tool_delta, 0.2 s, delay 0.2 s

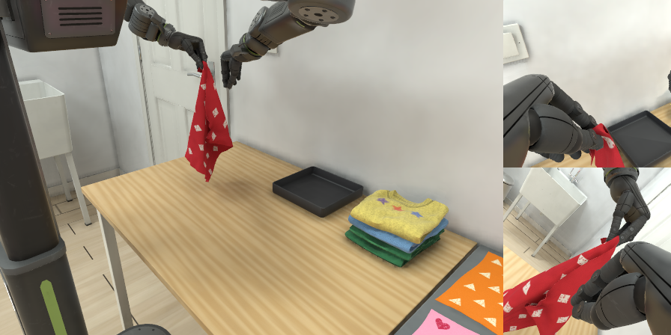R -63 192 942, -18 96 22, -60 -28 75, 0, tips 12 35 105, 18 42 105, 3 42 105, -11 42 102, -23 44 92. L -142 160 1058, 45 80 -39, -81 18 -55, 0, tips 13 -36 105, 17 -45 106, 3 -37 104, -11 -38 102, -23 -40 92. Base. Camera 1311, 0 42 91, 100 1 0

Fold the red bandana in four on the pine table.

R500500500t501503499i499498499m500499500r500500500l500500500 L500500500500500500501t503470485i499517492m502506496r500500500l500499500 B500500500
